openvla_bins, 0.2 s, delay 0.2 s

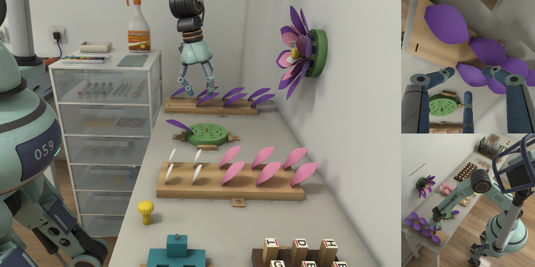R 8 -139 935, 19 88 44, 98 -17 -8, 59, tips 0 -38 147, 33 19 146, -33 19 147. Base. Camera 365, 3 -90 -44

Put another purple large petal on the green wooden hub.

127 135 131 128 128 128 106 128 128 128 128 128 128 128 128 128 128 128 128
